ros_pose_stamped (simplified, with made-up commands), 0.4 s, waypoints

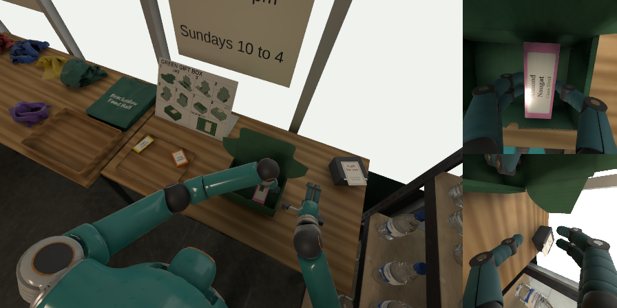R 541 -221 171, 86 7 -51, 51 3 86, 53, tips 0 -36 145, 12 35 147, -12 34 146. L 549 -62 77, 24 1 -97, 4 -100 0, 45, tips 0 31 145, 12 -31 147, -12 -31 147. Base. Camera 128 -106 904, 51 23 -83, 44 -90 2
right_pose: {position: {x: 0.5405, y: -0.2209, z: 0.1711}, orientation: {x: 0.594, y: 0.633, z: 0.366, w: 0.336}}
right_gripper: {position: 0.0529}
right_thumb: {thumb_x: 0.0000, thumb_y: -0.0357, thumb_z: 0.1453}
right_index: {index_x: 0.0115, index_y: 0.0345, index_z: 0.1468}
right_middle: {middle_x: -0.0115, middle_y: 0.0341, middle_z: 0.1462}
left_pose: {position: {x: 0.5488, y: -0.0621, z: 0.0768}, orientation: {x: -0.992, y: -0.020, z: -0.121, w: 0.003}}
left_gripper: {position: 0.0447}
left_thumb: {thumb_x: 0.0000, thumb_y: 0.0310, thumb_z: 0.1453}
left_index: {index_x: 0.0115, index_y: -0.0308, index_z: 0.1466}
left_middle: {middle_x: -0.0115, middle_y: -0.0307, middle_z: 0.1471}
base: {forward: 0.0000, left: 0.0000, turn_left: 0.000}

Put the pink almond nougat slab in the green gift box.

right_pose: {position: {x: 0.5403, y: -0.2207, z: 0.1714}, orientation: {x: 0.593, y: 0.633, z: 0.367, w: 0.336}}
right_gripper: {position: 0.0534}
right_thumb: {thumb_x: 0.0000, thumb_y: -0.0360, thumb_z: 0.1453}
right_index: {index_x: 0.0115, index_y: 0.0347, index_z: 0.1461}
right_middle: {middle_x: -0.0115, middle_y: 0.0345, middle_z: 0.1463}
left_pose: {position: {x: 0.5518, y: -0.0622, z: 0.0385}, orientation: {x: -0.996, y: -0.017, z: -0.091, w: 0.001}}
left_gripper: {position: 0.0299}
left_thumb: {thumb_x: 0.0000, thumb_y: 0.0218, thumb_z: 0.1435}
left_index: {index_x: 0.0115, index_y: -0.0240, index_z: 0.1456}
left_middle: {middle_x: -0.0115, middle_y: -0.0230, middle_z: 0.1458}
base: {forward: -0.0001, left: 0.0000, turn_left: 0.000}
